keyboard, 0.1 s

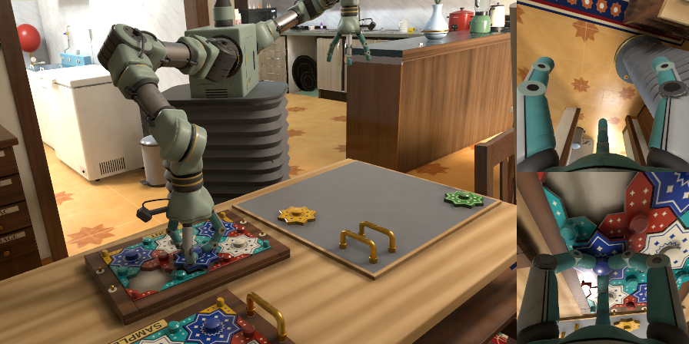R -152 468 812, 0 100 0, 5 0 100, 21, tips 0 -19 131, 15 8 131, -16 10 131. L 318 208 1719, 0 100 0, -17 0 -99, 142, tips 0 82 147, 71 -41 147, -71 -41 147. Base. Camera 507, -2 34 94, 100 6 0

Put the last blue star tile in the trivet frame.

R> f2 x15
